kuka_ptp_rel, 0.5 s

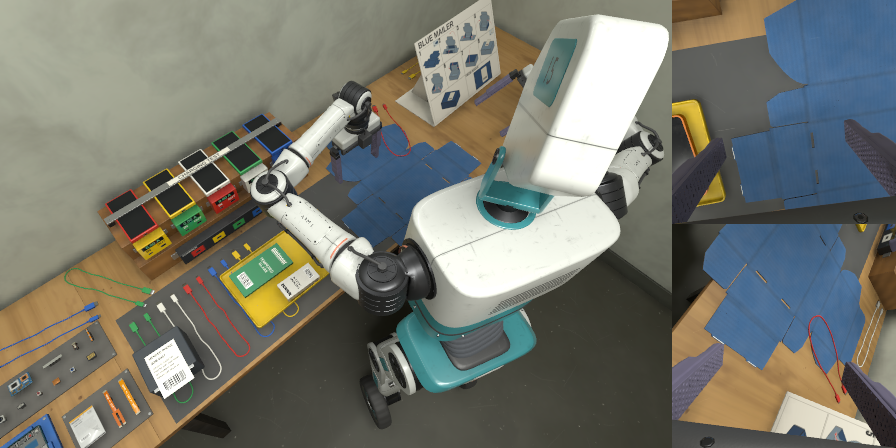R joints 41 65 -25 77 -71 89 -137, 499 -379 169, 20 65 -73, 57 53 63, 128. L joints 82 25 -75 90 -97 98 81, 492 84 158, 2 -7 -100, 30 -95 7, 128. Torso joints 388. Base. Camera -178 415 1049, 49 -19 -85, -38 -93 -1

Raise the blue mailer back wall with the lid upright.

R: PTP_REL {A1 19.67, A2 -21.78, A3 -24.83, A4 -9.29, A5 -12.81, A6 -3.02, A7 1.52}
L: PTP_REL {A1 -0.01, A2 -0.01, A3 -0.02, A4 0.06, A5 -0.03, A6 -0.01, A7 0.06}
